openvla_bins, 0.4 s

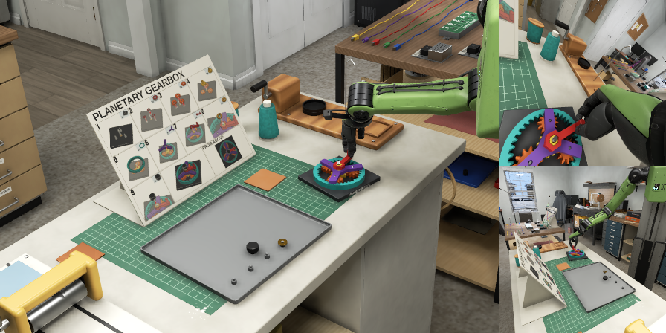R 260 -43 1965, 5 85 52, 2 -52 85, 4, tips 15 38 125, 25 58 126, 6 56 125, -10 42 59. Base. Camera 1060, -6 -85 -52

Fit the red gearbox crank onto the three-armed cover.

132 130 124 128 129 129 0 128 128 128 128 128 128 128 127 127 128 128 128 128 128 128
